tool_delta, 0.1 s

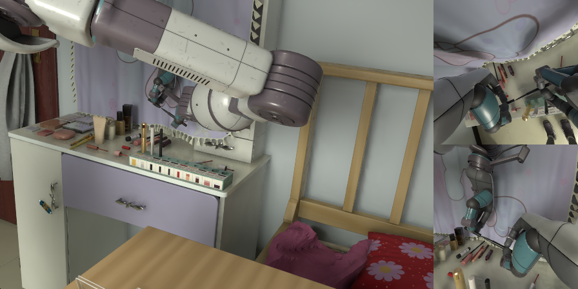R -93 411 1388, -40 75 52, 45 -34 83, 0, tips 25 47 134, 27 68 135, 9 56 79. L -187 367 1424, -40 76 -52, -6 -58 -81, 0, tips 25 -47 134, 27 -68 136, 9 -55 79. Base. Camera 551, 3 33 94, 100 -8 0

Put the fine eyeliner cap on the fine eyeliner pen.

R500500500t500506497i502491494m500500500 L505500501500500500500t500493497i502510493m500500500 B500500500
